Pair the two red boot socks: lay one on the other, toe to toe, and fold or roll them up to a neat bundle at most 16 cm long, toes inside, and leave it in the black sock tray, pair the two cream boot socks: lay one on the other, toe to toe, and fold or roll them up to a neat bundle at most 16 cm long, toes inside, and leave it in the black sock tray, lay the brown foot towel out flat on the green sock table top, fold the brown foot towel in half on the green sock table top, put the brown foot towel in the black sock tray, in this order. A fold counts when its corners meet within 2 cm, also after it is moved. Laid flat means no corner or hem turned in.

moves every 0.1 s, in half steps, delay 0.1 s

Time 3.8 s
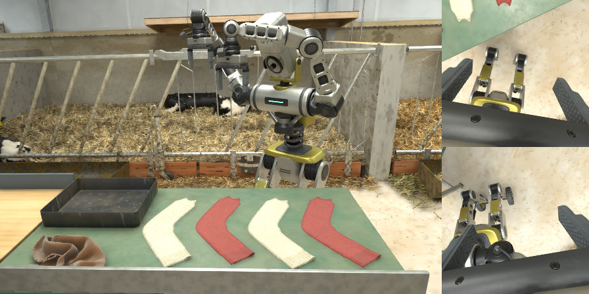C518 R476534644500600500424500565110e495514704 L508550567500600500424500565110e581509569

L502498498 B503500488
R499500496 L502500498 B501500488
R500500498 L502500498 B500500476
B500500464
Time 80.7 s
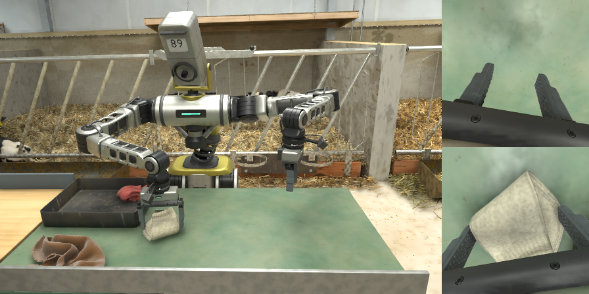C518 R451644483500600500400500497110e389580520 L554615493500600500463501407057e594559552

hold
hold
R500500500500500500490
R500500500500500500490
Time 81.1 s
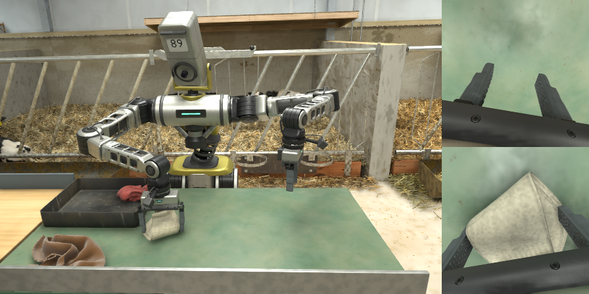C518 R451647483500600500400500497110e390581520 L554615493500600500463500407057e594559552

R500500500500500500490
R500500500500500500490
R500500500500500500490
R500500500500500500490
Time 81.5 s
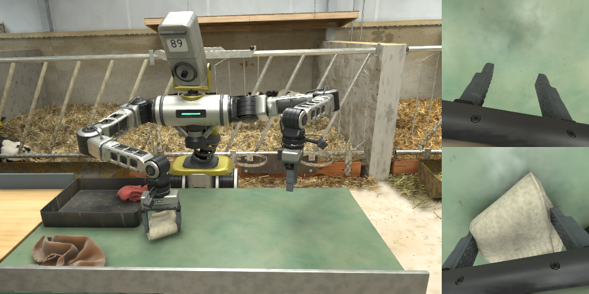C518 R451647483500600500400500497090e390581520 L554615493500600500463501407057e594559552

R500500500500500500490
hold
R500500500500500500490
R500502500500500500490
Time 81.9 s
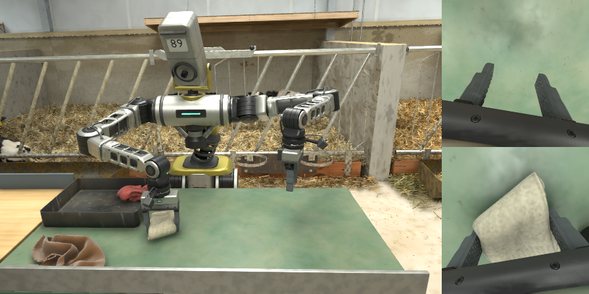C518 R451647483500600500400500497080e390581520 L554615493500600500463501407057e594559552

R500502500500500500490
R500502500500500500490
R500500500500500500492
hold
